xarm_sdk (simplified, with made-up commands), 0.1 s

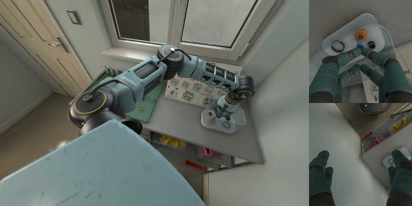R 431 -199 347, 0 0 -100, 0 100 0, 112, tips 19 -66 131, 19 66 131, -19 66 131, -19 -66 131. L 588 101 123, 20 2 -98, -11 99 0, 0, tips 19 8 129, 19 -5 129, -19 -7 129, -19 7 129. Base. Head 54 52. Camera 99 60 617, 36 50 -79, 81 -59 0
right.set_servo_cartesian([431.5, -198.6, 347.2, 179.9, 0.0, 179.9])
right.set_gripper_position(850)
right.move_thumb(18.6, -65.9, 131.2)
right.move_index(18.6, 65.7, 131.2)
right.move_middle(-18.6, 65.7, 131.2)
right.move_ring(-18.6, -65.7, 131.2)
left.set_servo_cartesian([588.3, 101.2, 123.4, 179.9, 11.8, -173.9])
left.set_gripper_position(0)
left.move_thumb(18.6, 8.1, 129.4)
left.move_index(18.6, -5.5, 129.1)
left.move_middle(-18.6, -6.6, 128.9)
left.move_ring(-18.6, 6.7, 129.0)
base.move(0.0, 0.0, 0.0)
head.move(53.9, 52.0)

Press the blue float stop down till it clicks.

right.set_servo_cartesian([431.5, -198.7, 347.2, 179.9, 0.0, 179.9])
left.set_servo_cartesian([588.8, 101.2, 118.6, 179.9, 11.8, -173.9])
left.set_gripper_position(38)
left.move_thumb(18.6, 10.8, 130.6)
left.move_index(18.6, -10.6, 131.1)
left.move_middle(-18.6, -10.7, 130.8)
left.move_ring(-18.6, 11.0, 130.9)
base.move(0.1, -0.1, 0.0)
